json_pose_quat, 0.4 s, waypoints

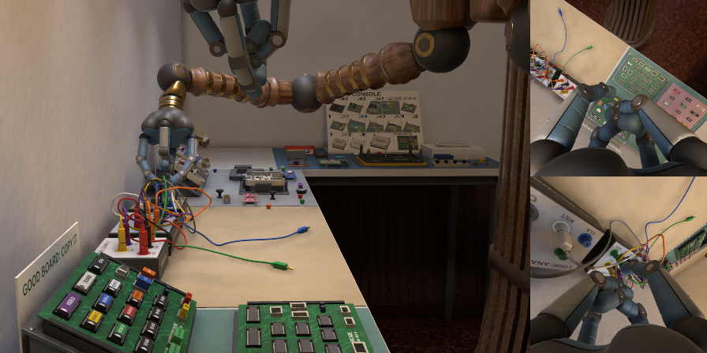R 723 -206 126, 4 61 -79, 5 79 61, 0, tips 0 21 145, 19 0 179, 0 -24 104, -20 0 179. L 543 364 364, -23 -30 -93, -95 26 15, 0, tips 0 -20 150, 20 0 179, 0 24 107, -20 0 179. Base. Camera 581 1174 383, -6 -98 -18, -100 6 0
{"right": {"position": [0.723, -0.206, 0.126], "rotation": [0.010, 0.032, 0.946, 0.324], "gripper": 0.000, "thumb": [0.000, 0.021, 0.145], "index": [0.019, 0.000, 0.179], "middle": [0.000, -0.024, 0.104], "ring": [-0.020, 0.000, 0.179]}, "left": {"position": [0.543, 0.364, 0.364], "rotation": [0.185, 0.607, -0.772, 0.047], "gripper": 0.000, "thumb": [0.000, -0.020, 0.150], "index": [0.020, 0.000, 0.179], "middle": [0.000, 0.024, 0.107], "ring": [-0.020, 0.000, 0.179]}, "base": [0.000, 0.000, 0.000]}

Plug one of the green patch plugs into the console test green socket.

{"right": {"position": [0.722, -0.200, 0.121], "rotation": [0.019, 0.063, 0.953, 0.295], "thumb": [0.000, 0.026, 0.139], "middle": [0.000, -0.025, 0.112]}, "left": {"rotation": [0.182, 0.603, -0.775, 0.049], "thumb": [0.000, -0.026, 0.141], "index": [0.020, 0.000, 0.178], "middle": [0.000, 0.025, 0.114]}}
